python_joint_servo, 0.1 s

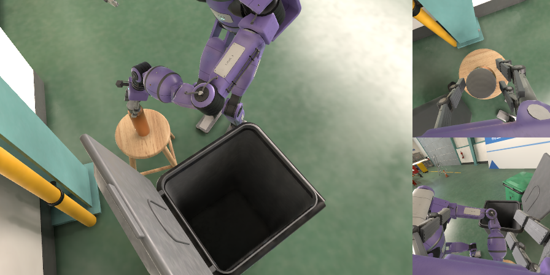R joints 93 86 -2 110 -36 80 12, 410 -112 1365, 3 89 -46, 88 -24 -41, 128. L joints 99 17 -91 92 -130 64 57, 454 -246 694, 21 -26 -94, -78 -63 0, 77. Torso joints 378. Camera 982 451 1966, -39 -23 -89, -49 87 -1
right.servo_j([1.617, 1.508, -0.026, 1.917, -0.635, 1.390, 0.210])
right.gripper.move(0.128)
left.servo_j([1.731, 0.291, -1.581, 1.614, -2.275, 1.119, 0.995])
left.gripper.move(0.077)
torso.move(0.378)

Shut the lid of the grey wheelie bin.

left.servo_j([1.747, 0.301, -1.566, 1.639, -2.260, 1.139, 0.998])
left.gripper.move(0.085)
